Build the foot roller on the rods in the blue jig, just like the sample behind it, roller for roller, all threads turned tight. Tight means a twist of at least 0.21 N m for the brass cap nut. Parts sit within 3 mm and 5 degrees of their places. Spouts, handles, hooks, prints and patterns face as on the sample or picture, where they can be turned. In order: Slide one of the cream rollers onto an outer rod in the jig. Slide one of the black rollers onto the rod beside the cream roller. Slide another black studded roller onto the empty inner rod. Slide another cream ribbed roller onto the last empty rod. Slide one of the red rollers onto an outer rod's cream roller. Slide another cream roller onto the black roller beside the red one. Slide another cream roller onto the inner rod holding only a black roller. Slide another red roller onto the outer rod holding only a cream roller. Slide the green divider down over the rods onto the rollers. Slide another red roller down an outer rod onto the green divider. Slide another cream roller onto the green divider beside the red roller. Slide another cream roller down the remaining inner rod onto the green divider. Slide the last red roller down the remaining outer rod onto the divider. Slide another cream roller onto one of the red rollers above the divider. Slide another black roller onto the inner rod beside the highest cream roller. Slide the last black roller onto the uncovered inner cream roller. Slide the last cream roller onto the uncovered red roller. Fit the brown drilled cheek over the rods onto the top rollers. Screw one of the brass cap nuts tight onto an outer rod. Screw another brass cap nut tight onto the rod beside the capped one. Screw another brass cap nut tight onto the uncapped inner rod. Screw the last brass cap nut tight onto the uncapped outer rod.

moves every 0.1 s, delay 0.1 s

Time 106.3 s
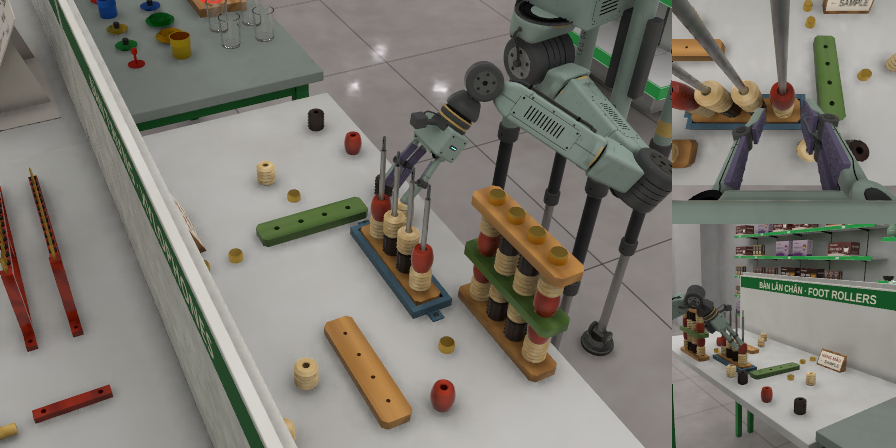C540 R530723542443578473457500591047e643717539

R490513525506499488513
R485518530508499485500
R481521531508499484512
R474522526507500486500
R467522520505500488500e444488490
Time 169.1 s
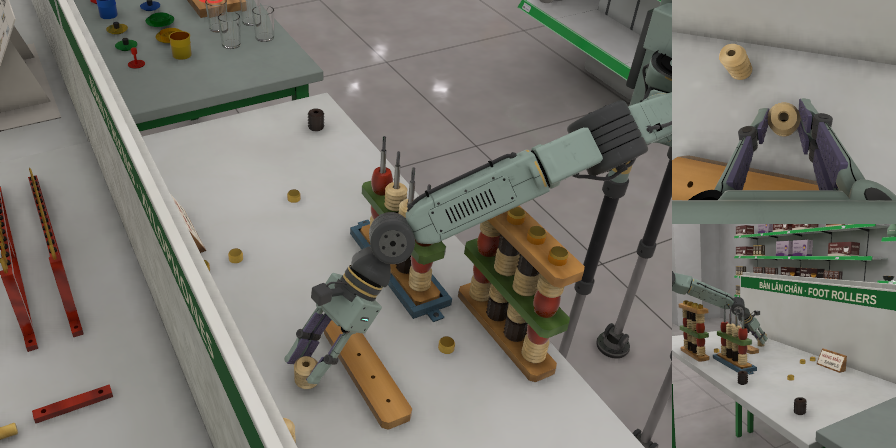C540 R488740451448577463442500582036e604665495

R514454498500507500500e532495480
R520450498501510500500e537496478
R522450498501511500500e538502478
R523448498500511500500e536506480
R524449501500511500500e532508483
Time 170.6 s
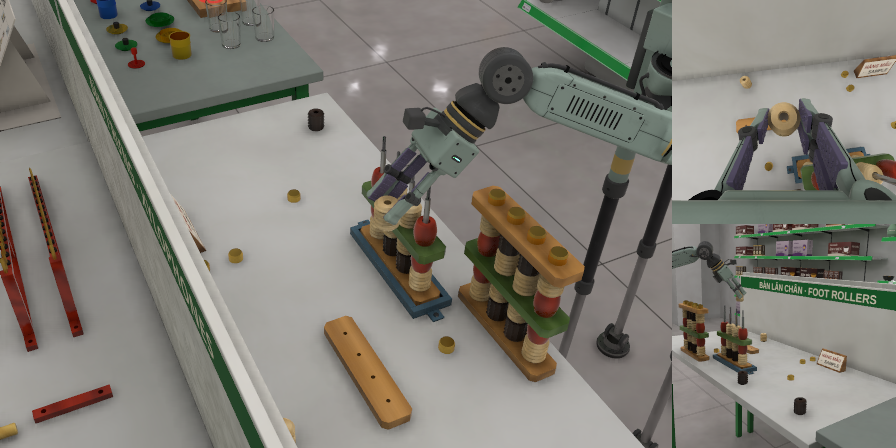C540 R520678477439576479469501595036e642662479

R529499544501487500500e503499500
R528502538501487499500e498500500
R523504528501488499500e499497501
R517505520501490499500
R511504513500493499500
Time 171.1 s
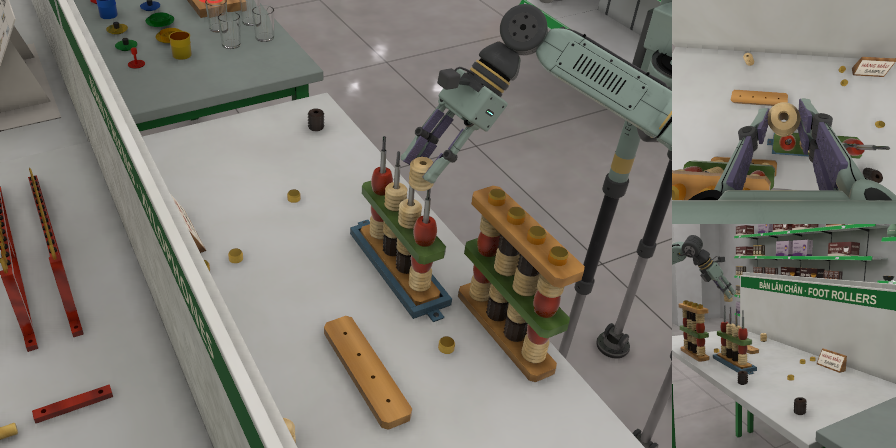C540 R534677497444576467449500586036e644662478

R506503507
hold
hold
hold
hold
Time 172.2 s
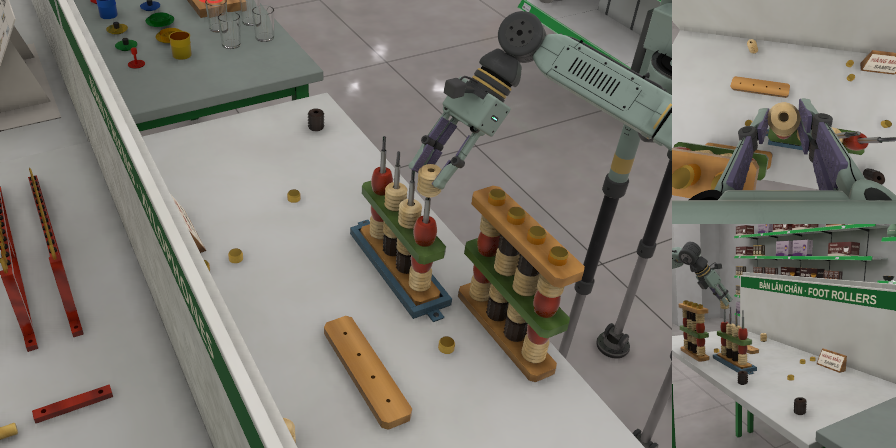C540 R537687501447577464444500583036e644664477

R500532500
R500526500
R500518500500500500510
R500509500500500500505
hold
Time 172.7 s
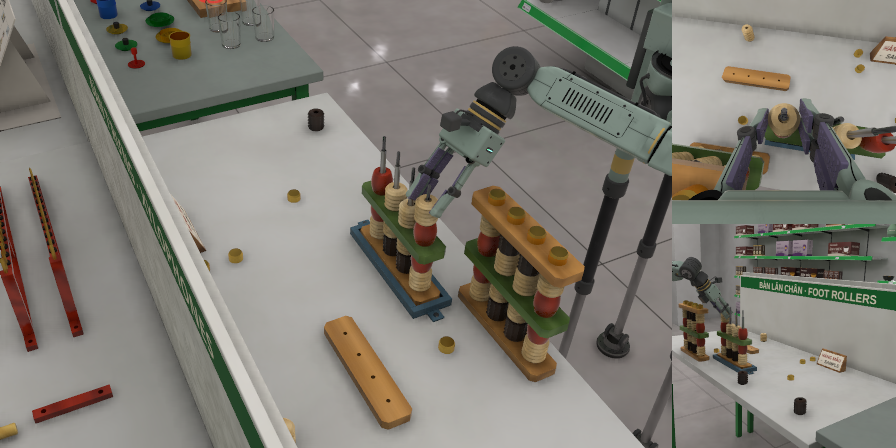C540 R537699501447577464444500583041e645669476

hold
hold
R500500500
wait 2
R506496504
R512492508
R518487512
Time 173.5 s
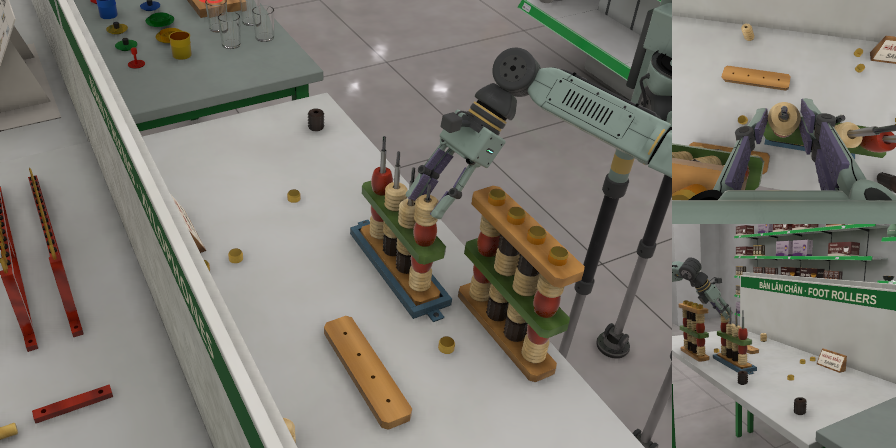C540 R538698502446577465444499583042e645669476

R519487515
R514493517500501500500e505492502
R505502520500504499503e498495502
R496512528500507499500e488501501
R490520536500510500503e480506501
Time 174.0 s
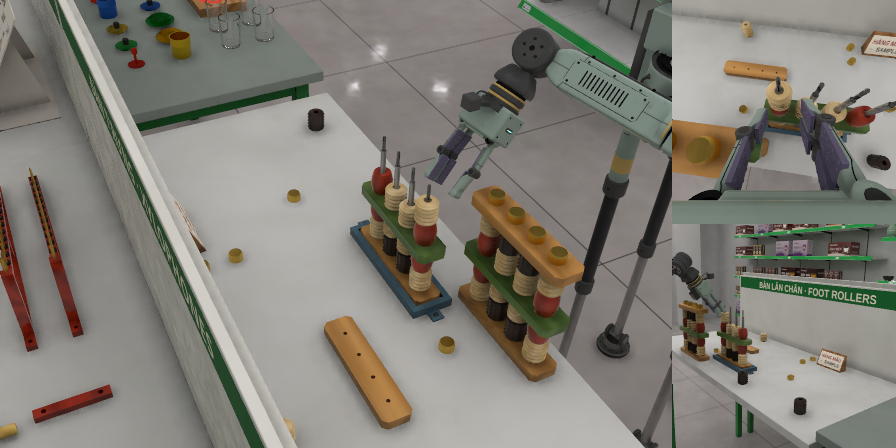C540 R545694510446576466446500584043e648666476

R486525541500512500500e475508501
R486527545500513500500e472509502
R486528547500514500500e470509504
R486527546500514500504e469510506
R486527546501514500500e468511508
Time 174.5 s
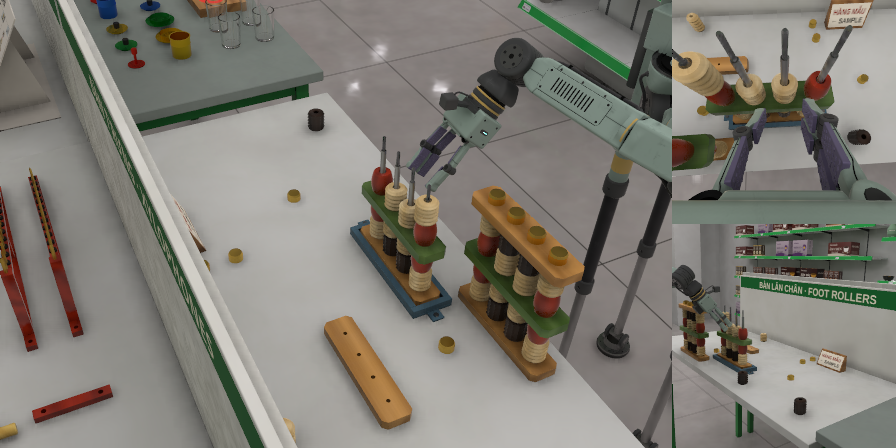C540 R539707532440576478466500594045e634670478

R485528547501514500500
R485527545500513500500
R485527546500513500503
R486526544501513500500
R488524541501513500500
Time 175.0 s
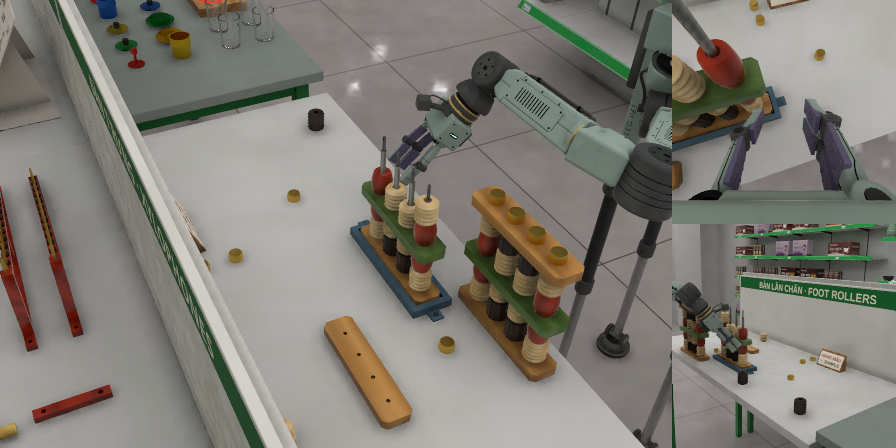C540 R530723559436577494492500600053e613677485

R490521534500511501500
R491516526500508501500
R494511519501505500500
R497506511501503500500
R499503505500502500500
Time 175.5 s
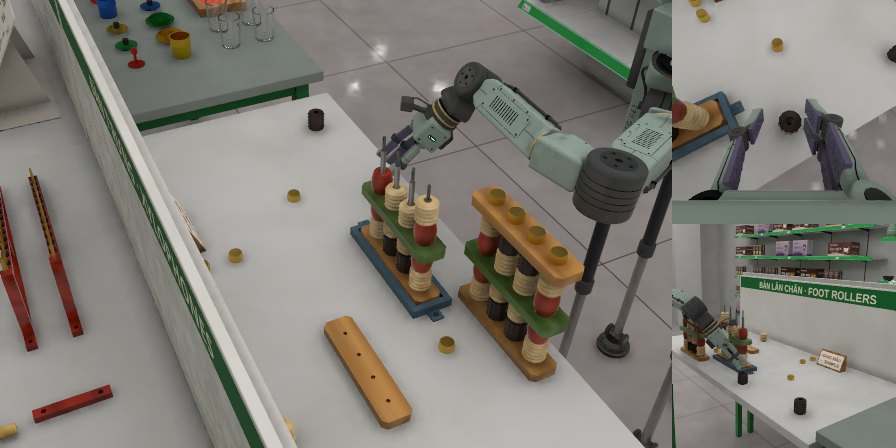C540 R526732574436577504507500600053e604682489

hold
hold
hold
hold
R499506500
R498513501
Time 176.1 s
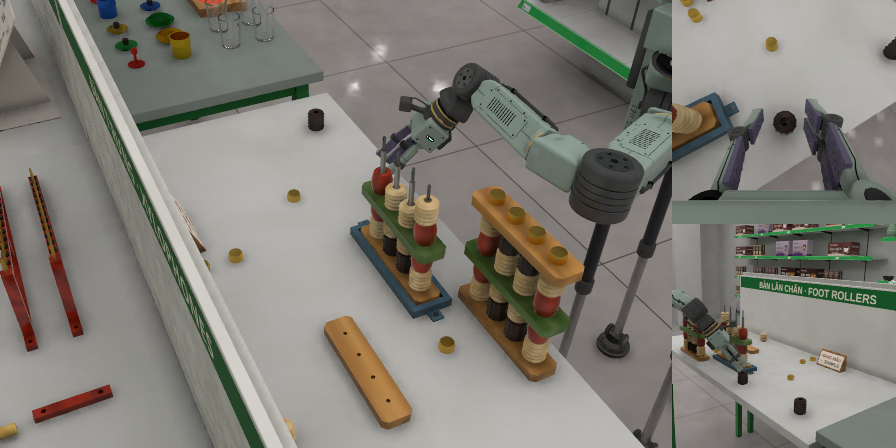C540 R525733575436577505508500600053e603683490

R498520501e497508501
R499523501e497509501
R500518500
R500512500
R500506500
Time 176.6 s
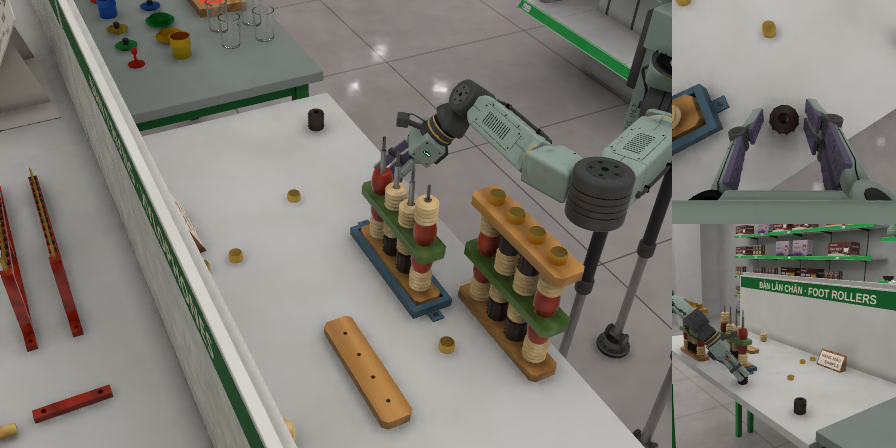C540 R525742575436577505508500600053e602687490

hold
hold
R500500500500500500460
R500500500500500500460
R500500500500500500460
R500500500500500500460
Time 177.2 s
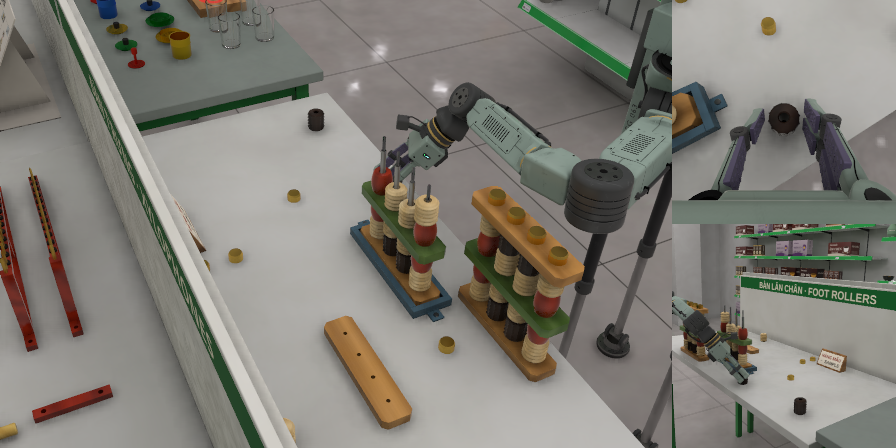C540 R525743575436577505508500600047e602688490

R500500500500500500461
hold
hold
hold
R500496500
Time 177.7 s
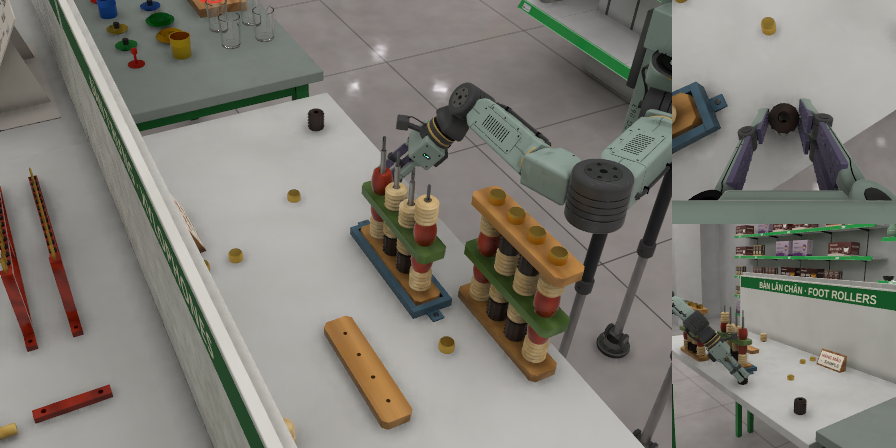C540 R525743575436577505508500600037e602688490

R500488499
R501477496500498500500
R503467490500495500500
R505459482500492500500
R507457475500490500500
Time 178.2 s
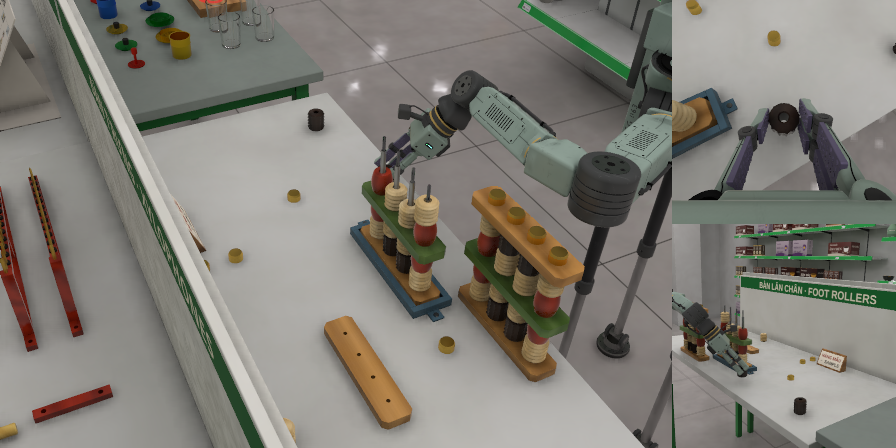C540 R525734573436577503505500600037e604683490

R508456471500488500500
R509455470500487500500e520472495
R509456470500487500500
R508456470499487500500
R507455469499487500500
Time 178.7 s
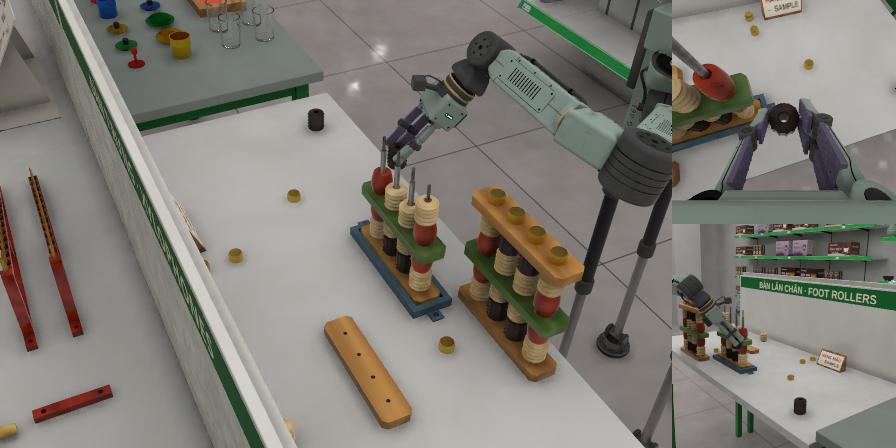C540 R530709557437576489482499598037e616668486

R508456469500488500500
R508456468500488500500
R508457467500489500500e520481499
R506461466499492500500e521484498
R505468464499495500500e521492496
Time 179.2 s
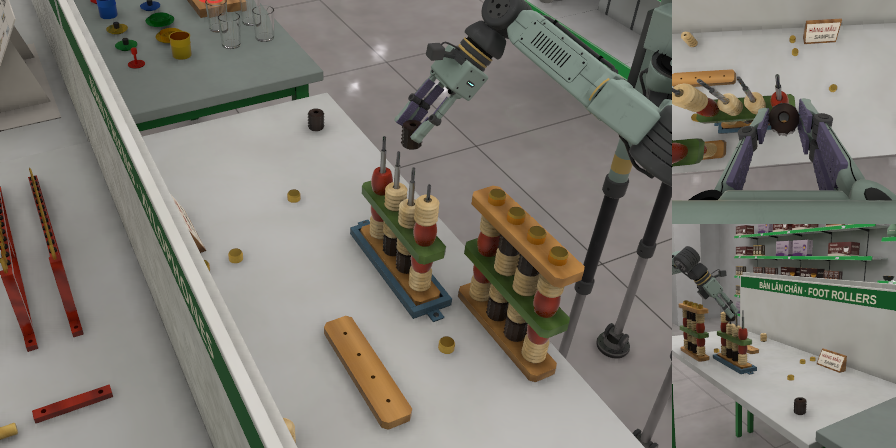C540 R534687542440577477463499593037e624660485

R502476460500496500500e520500493
R496487457e518507491
R493496459500499500500
R492502466
R494503474
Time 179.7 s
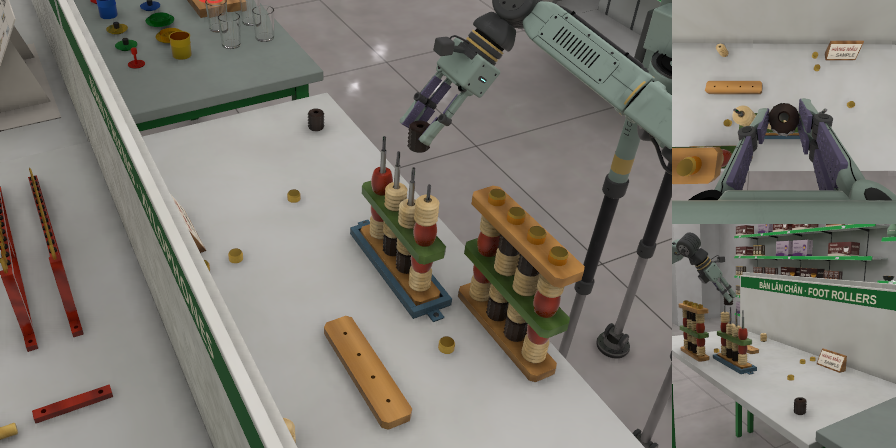C540 R534677521442577473458499591037e634661481

R496503484
R498502492
R499501497
hold
hold
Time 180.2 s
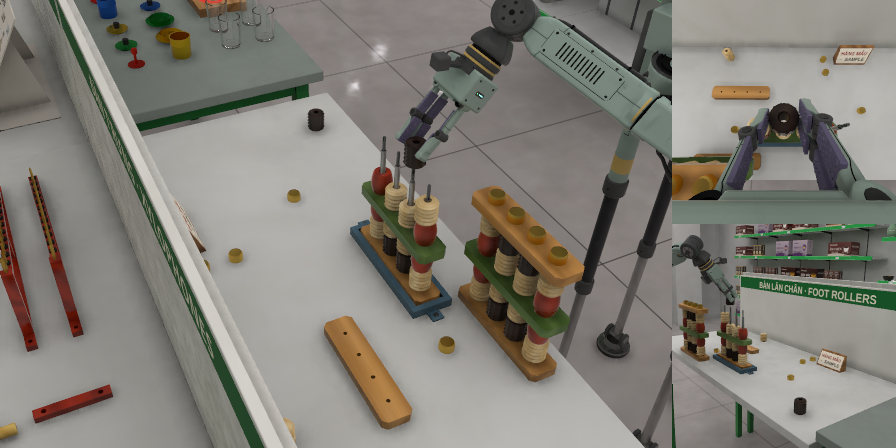C540 R532678513442577473458500591037e636664479

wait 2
R499507500
R499516500
R499524500
R500528500e503510496
R500531500
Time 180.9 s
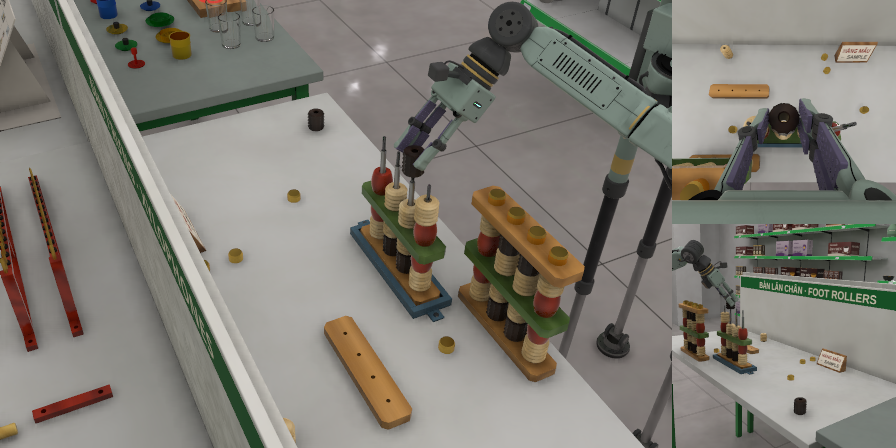C540 R532684513442577473458500591037e636667478

R501533501
R500527501
R500517500500500500510
R500508500500500500505
R500504500
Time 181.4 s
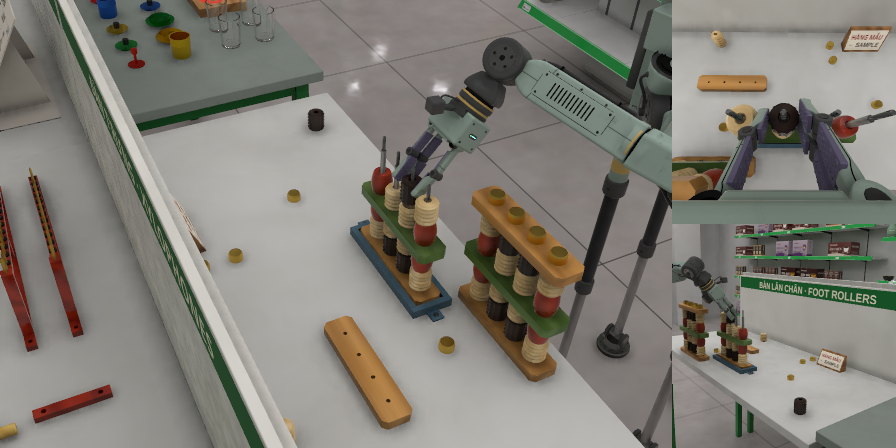C540 R532698513442576473458500591037e637673476

hold
hold
hold
R506496503
R513491506
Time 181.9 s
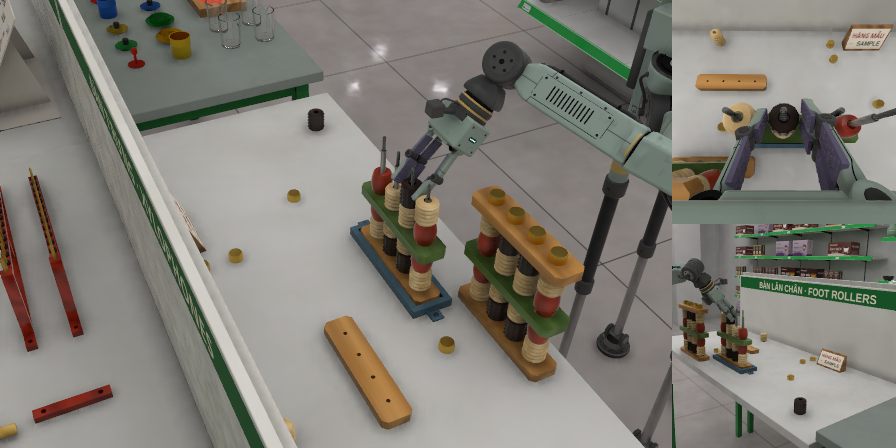C540 R532699513442577473458500591042e637674476

R519487509
R521486511e511488501
R515491514e503489503
R505498518e492491505
R492506527
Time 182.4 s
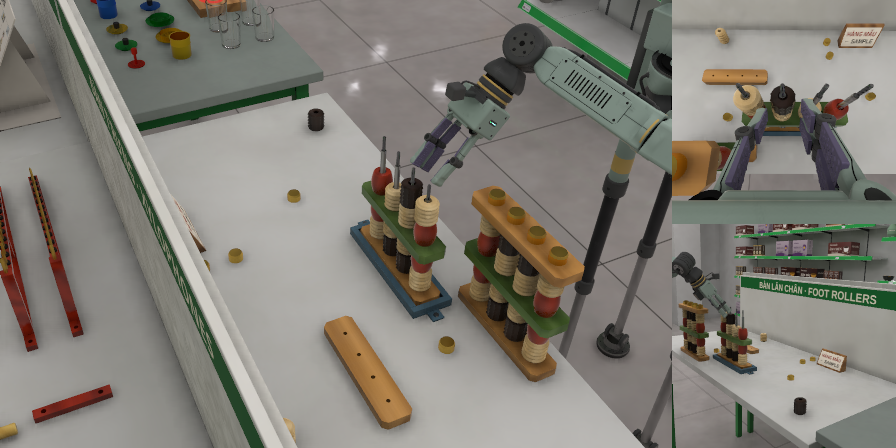C540 R540693518441576473457500591042e641670476

R485511536500500500503
R481514544
R479515547
R478516549e452490526
R478516548500500500500
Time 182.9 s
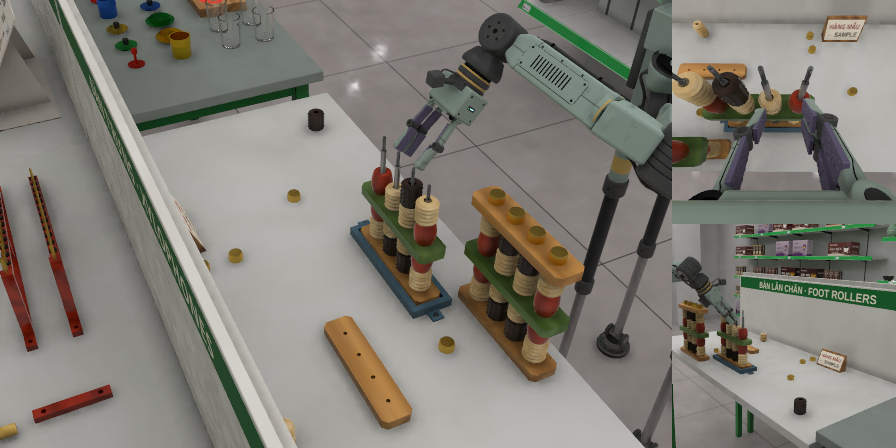C540 R533699538442576473457500590045e622666483

R478516549
R478516549
R479516548500500500503
R479515549e461501538
R478515549e464502540
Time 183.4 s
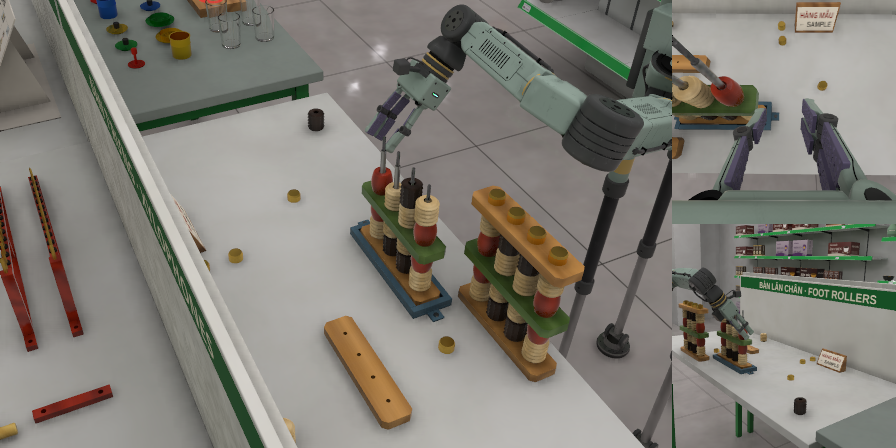C540 R520709566442577472457501590047e594664505

R478516549e466505541
R478517549e468509542
R478516549e471510544
R479516548e475511544
R479516548501501500503e477513547
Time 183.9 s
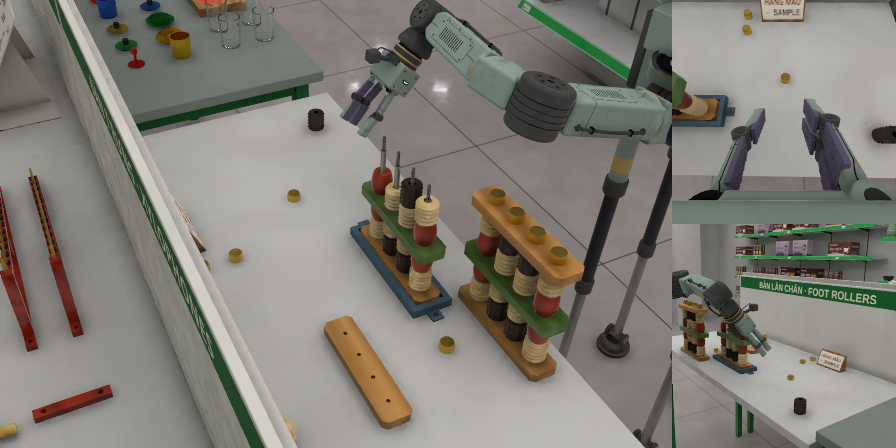C540 R509716590442577472457501590048e580667524

R478516549e480514548
R478516548500501501504e484514548
R478516548e487515550
R479516548e490516552
R479516547501500500500e494516552
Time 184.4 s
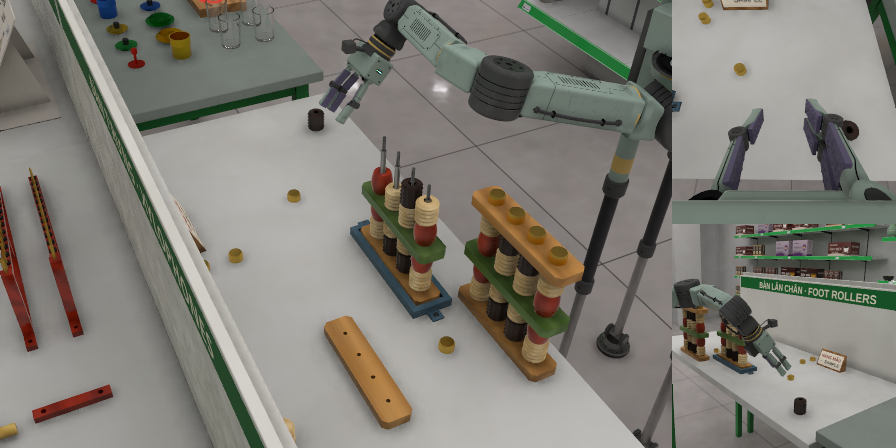C540 R498725616442576472457501590053e570674550

R480515542e498514549
R483513537
R486510529
R491506518
R494504511
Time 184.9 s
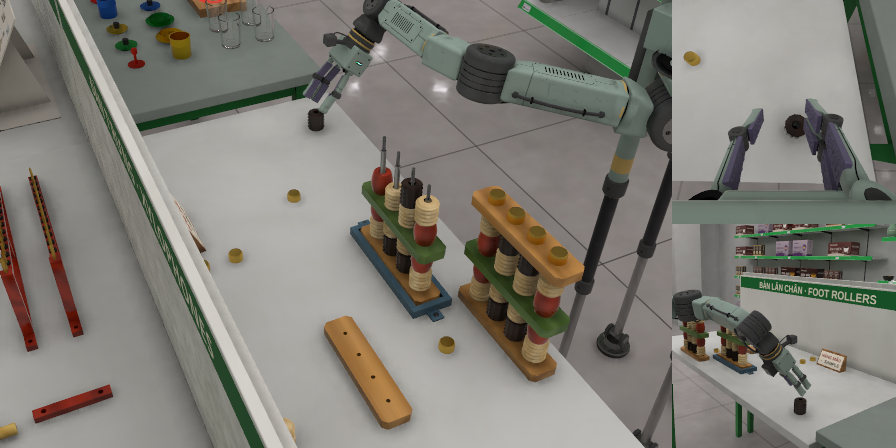C540 R489732637443577472457501590053e569681576

hold
R499501501
hold
hold
hold
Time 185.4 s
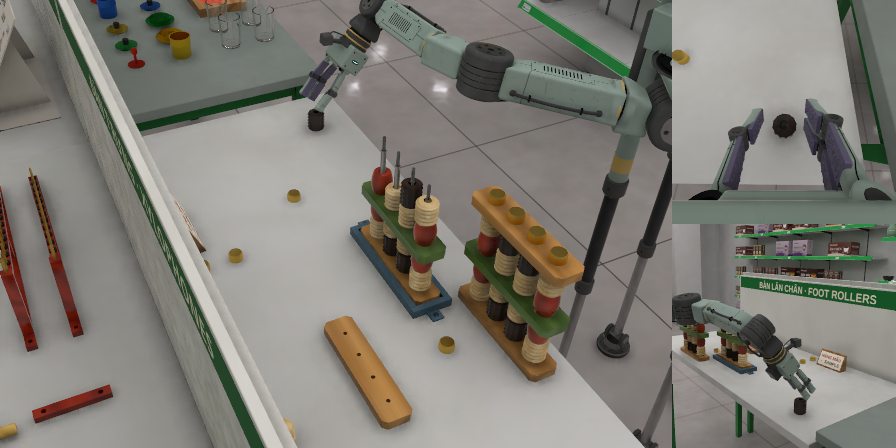C540 R487733640442577472457500590053e569683579

R500506500
R500513501
R501520500
R501523500
R501520500
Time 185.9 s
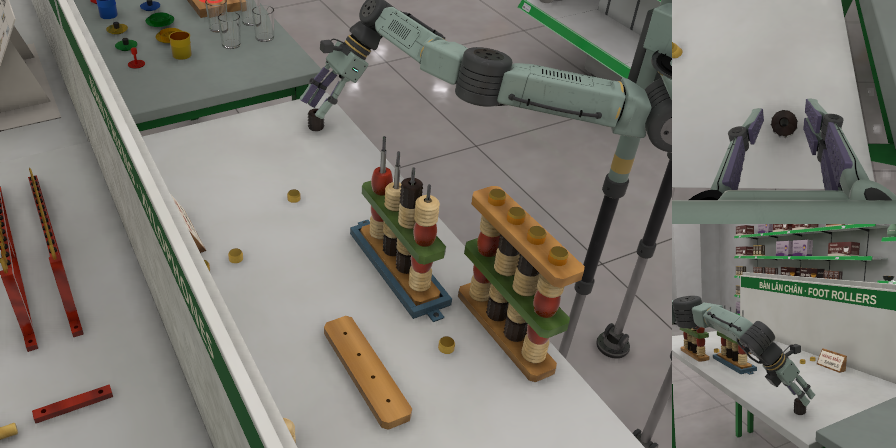C540 R487739640442577472457500590053e569685580

R500513501
R500505500
hold
R500500500500500500460
R500500500500500500460
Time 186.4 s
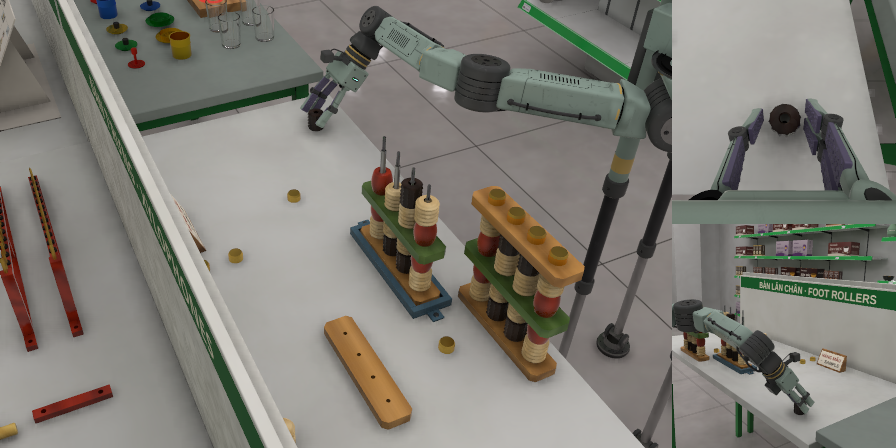C540 R487743640442577472457500590053e569689579

R500500500500500500460
R500500500500500500460
R500500500500500500460
R500500500500500500490
R500500500500500500490
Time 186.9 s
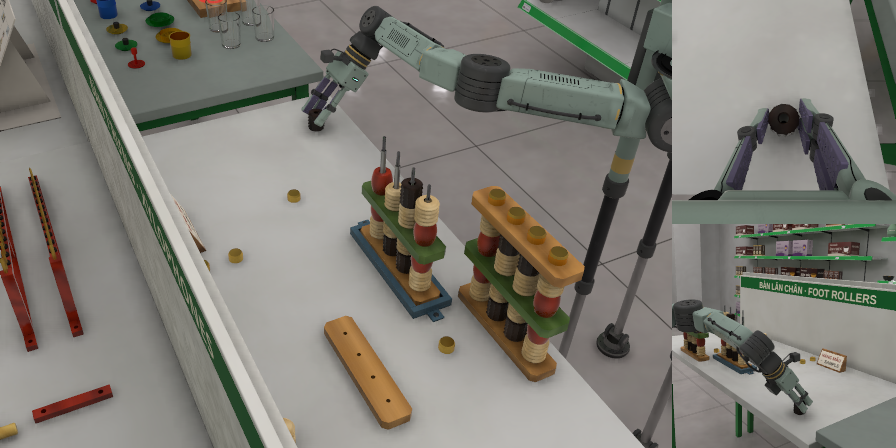C540 R487744640442577472457500590038e569689579

R500500500500500500490
R500499500
R500492499
R501483497
R503473489e500480486
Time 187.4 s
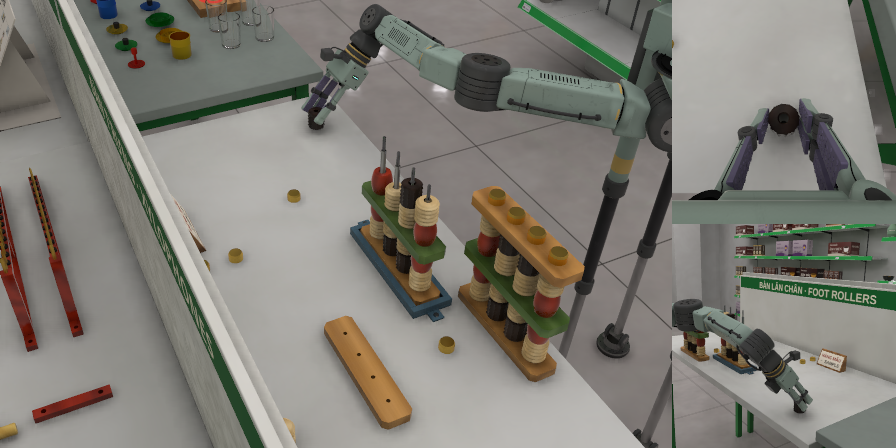C540 R487741640442577472457500590037e569688579

R506465478
R509463467
R511464459
R511465456
R511464456
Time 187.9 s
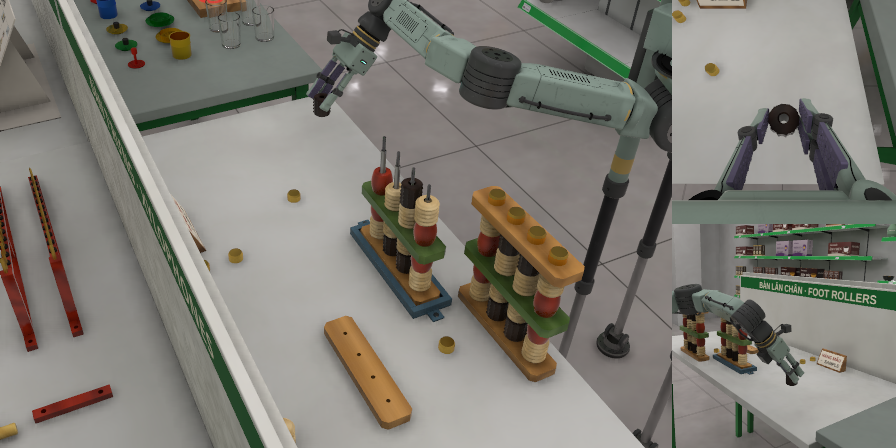C540 R492722622442576473457499590037e569674558

R512464456e511475457
R512465457
R511464456
R512464455
R512464454e520480462
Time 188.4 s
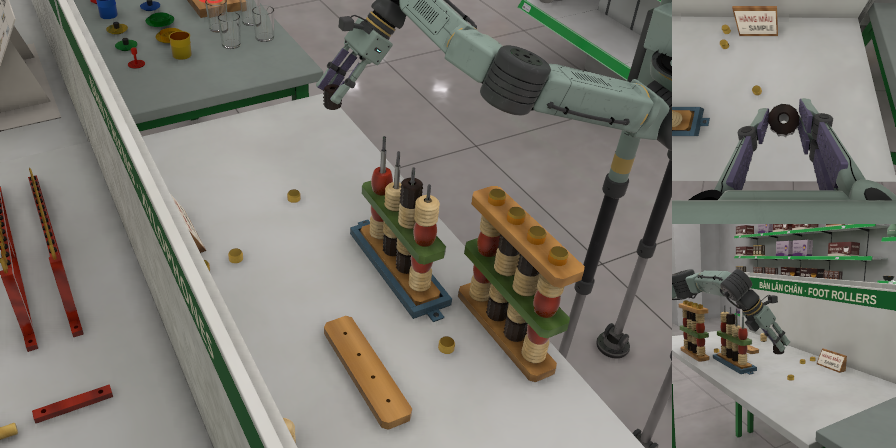C540 R498704602442576473457500590037e574665541

R512466455e521484464
R513468454e518497463
R514470452e519501462
R515472451
R516474450
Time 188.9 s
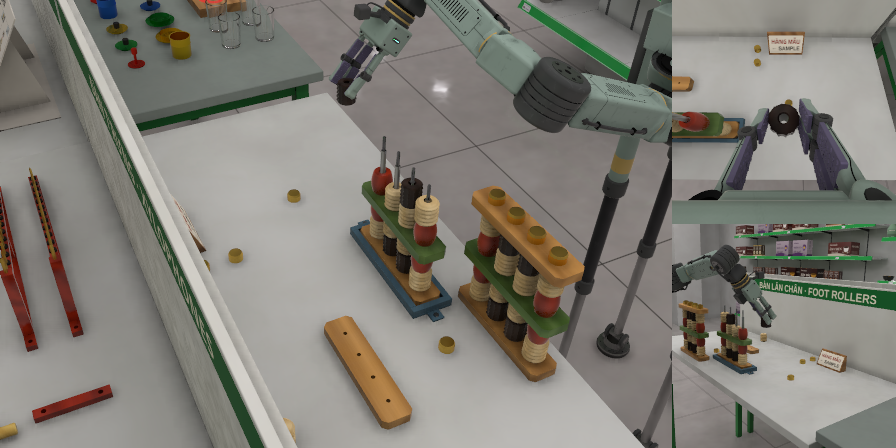C540 R505687577442577473457500590037e585660520

R518478449
R518482448
R519486448e535500465
R520489448
R522493449
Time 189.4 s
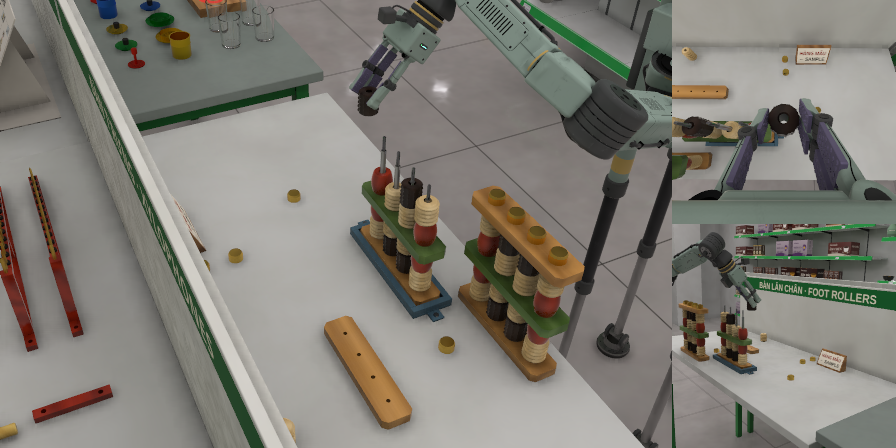C540 R515677550442577473457500590037e601659500

R521498451
R518502458
R515504466e527508481
R511504476e523502487
R508502485e518497492
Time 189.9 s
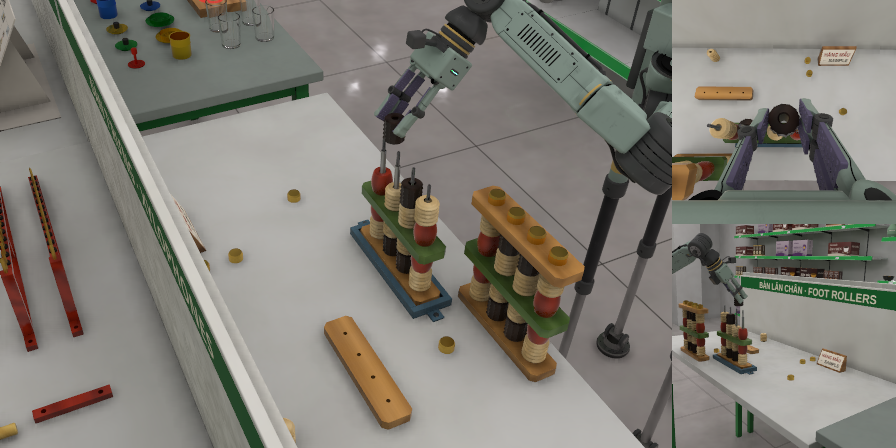C540 R525677527442577472457500590037e618665486

R504501493e509497497
Re503499499
hold
hold
hold
R500508499500501500500
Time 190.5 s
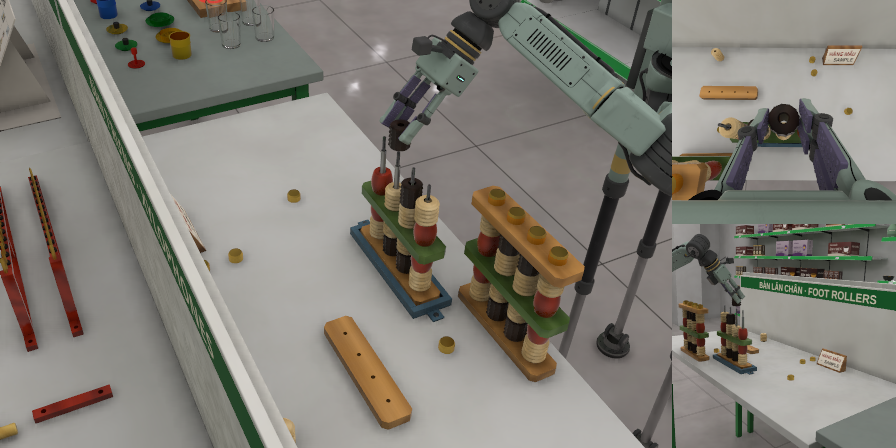C540 R526678525442577472457500590037e623664484

R499517499
R499524499
R500528500
R500531500e504513494
R500533500
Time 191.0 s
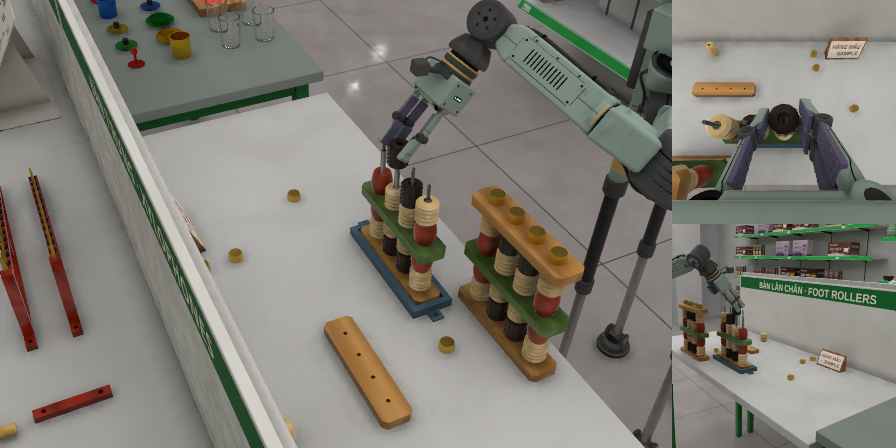C540 R526689524442577473458500591037e623669482

R500526500
R500518500500500500510
R500509500500500500505
hold
hold
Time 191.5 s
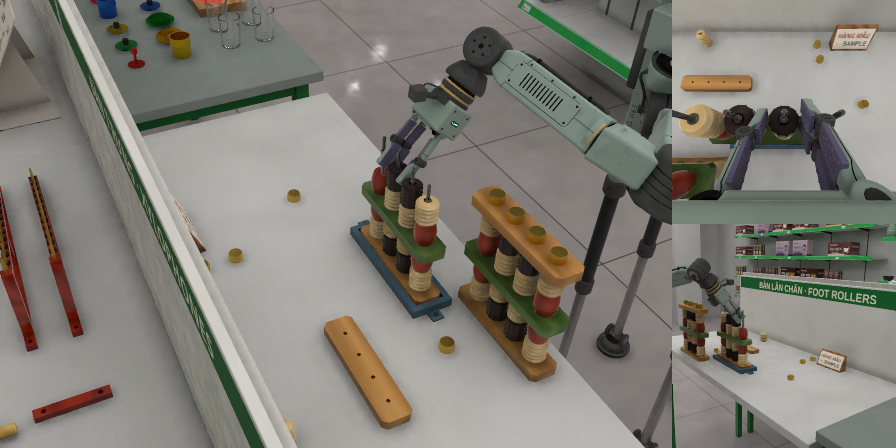C540 R526699524442576473458500591042e624674480

hold
hold
R506497503
R512493506
R519487509
R523483510
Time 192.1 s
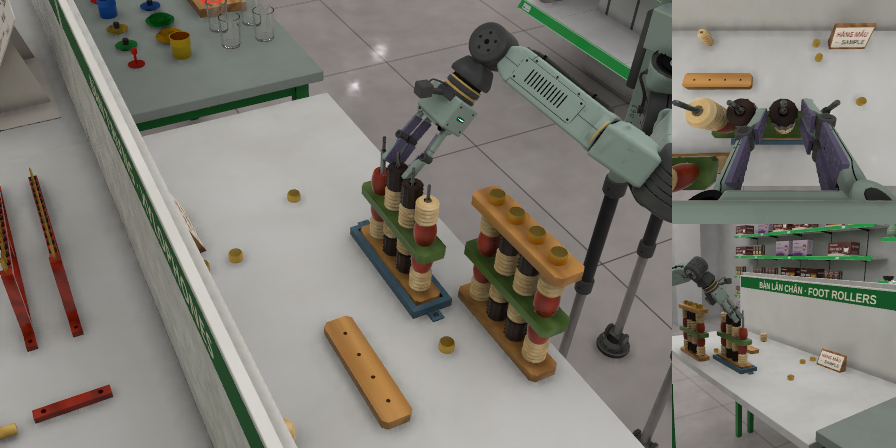C540 R529697526442577473458500591042e625674480

R520480508500498500500
R512479504500497500503e503484504
R499480499
R487482493
R474485486500501499500
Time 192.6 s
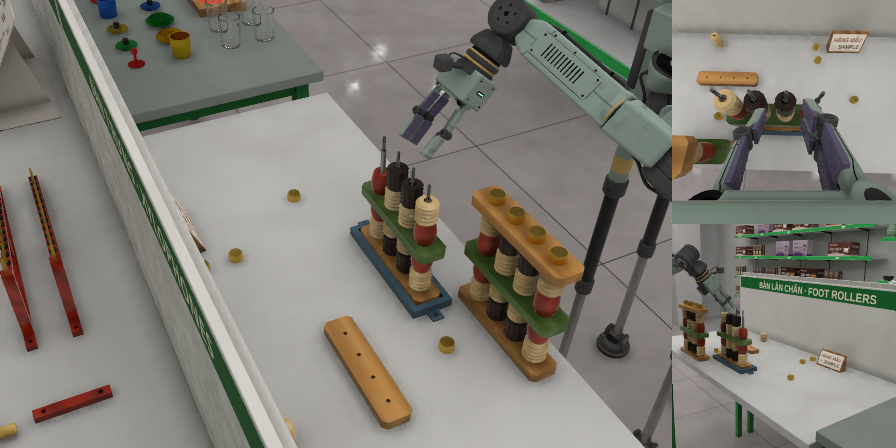C540 R535686528442576471455500590045e627667481

R465489481500503500500
R463497474500503500500
R465506467500503501500e495510499
R472513464500501501503e500512496
R481517465e503515494
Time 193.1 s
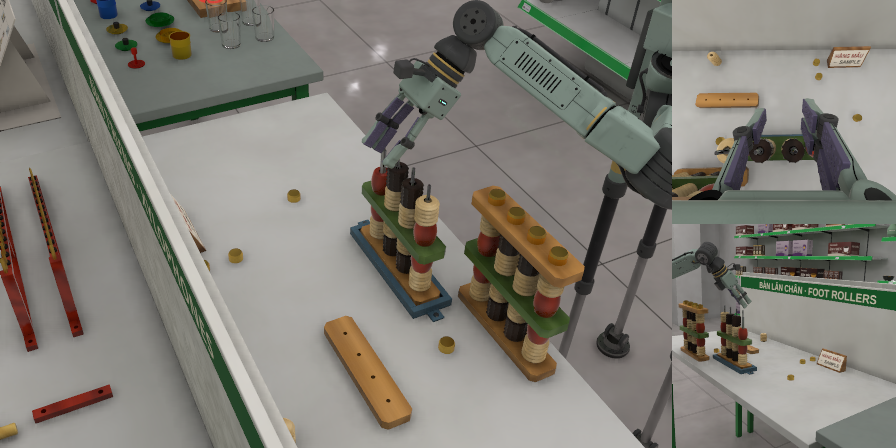C540 R517685515442577474459500591045e622669482

R487518470e504514494
R492516476500499501500
R495511483
R498507489
hold
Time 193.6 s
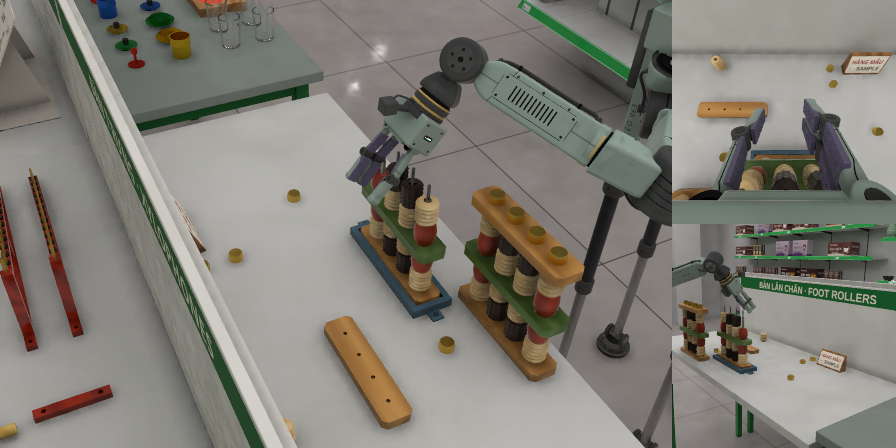C540 R512692502442577473458499591048e623675480

R500501499
hold
hold
B502502500
B508507500
B516515500
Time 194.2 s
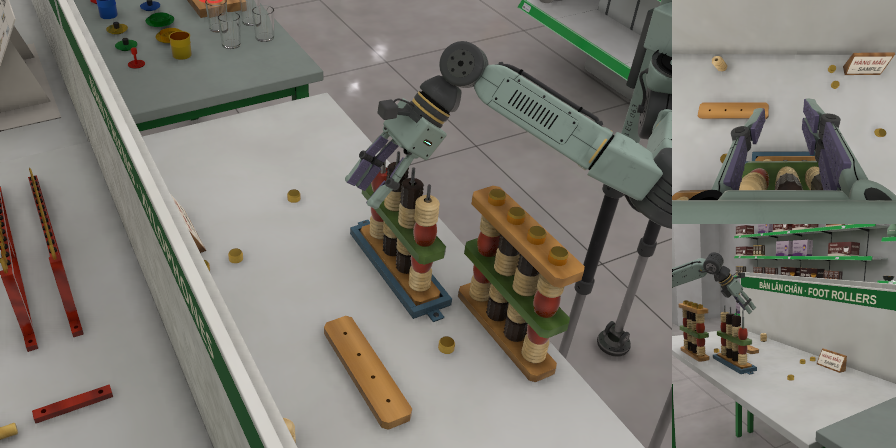C540 R512692501441576473458500591048e624676479

B525523500
B532530499
B536535499
B539538499
B541540500
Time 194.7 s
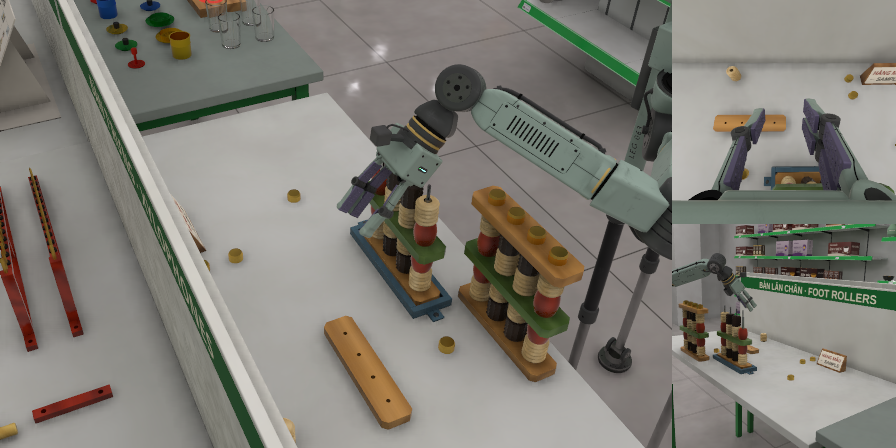C540 R508692481441576473458500591048e620676461

B540538500
B537535500
B532530499
B526525499
B518517500
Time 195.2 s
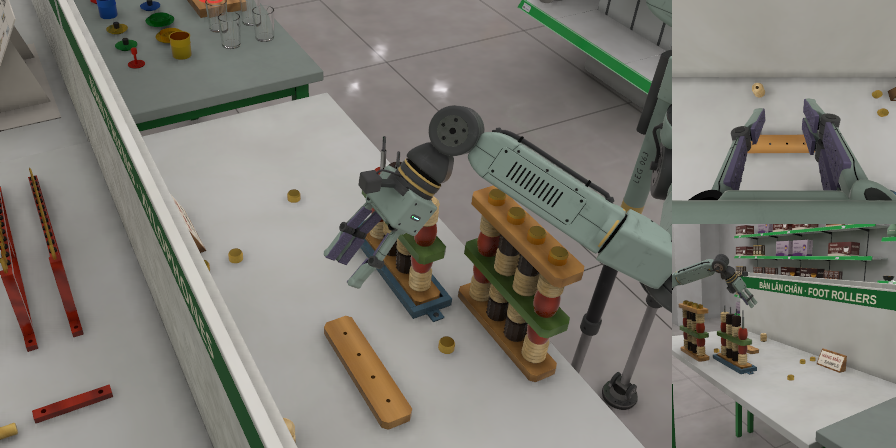C540 R503693454441577474458499591048e616676434

B510509500
hold
hold
hold
hold
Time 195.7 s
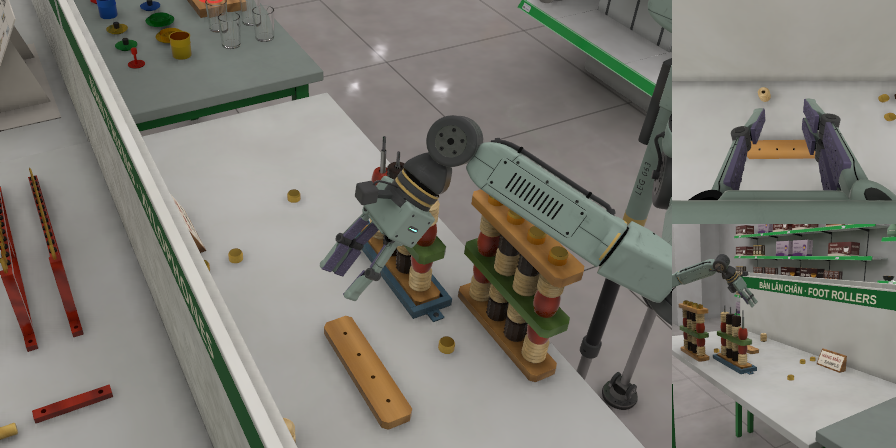C540 R502692450441577474458499591048e614676427

hold
R497504496
R493511492
R488522485
R483530479500500500503
R480536474
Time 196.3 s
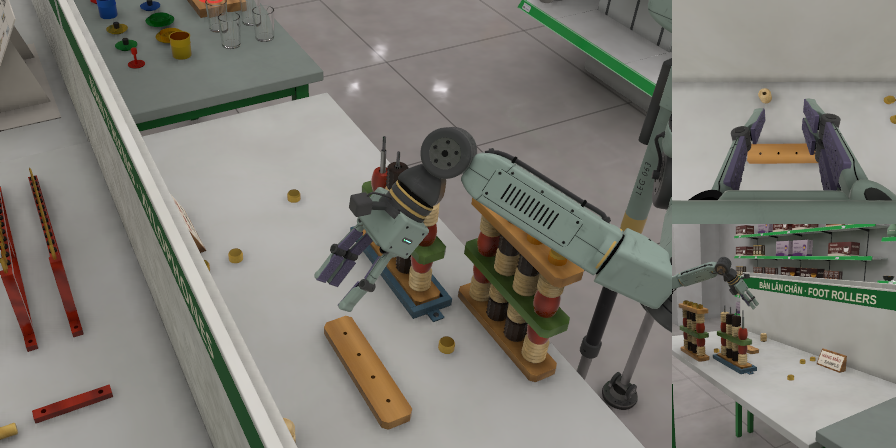C540 R499697446441577474458500591048e613679427

R478539473500500500503
R478540472e493519501
R478539473
R479538473
R480535475
